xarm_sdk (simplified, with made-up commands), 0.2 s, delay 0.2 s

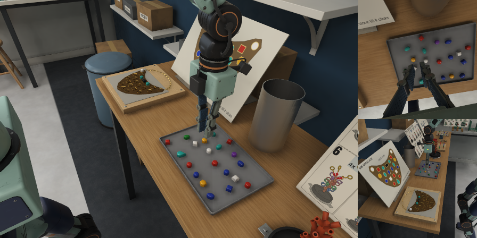R 493 -31 74, 0 1 -100, -1 -100 -1, 18. Base. Camera 163 -380 489, 44 64 -63, 83 -56 2
arm.set_servo_cartesian([493.4, -30.8, 73.7, -179.3, -0.2, -0.5])
arm.set_gripper_position(109)
base.move(0.0, 0.0, 0.0)

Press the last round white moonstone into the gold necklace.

arm.set_servo_cartesian([492.3, -56.3, 47.8, -179.6, -0.2, -5.0])
base.move(0.1, 0.1, 0.0)
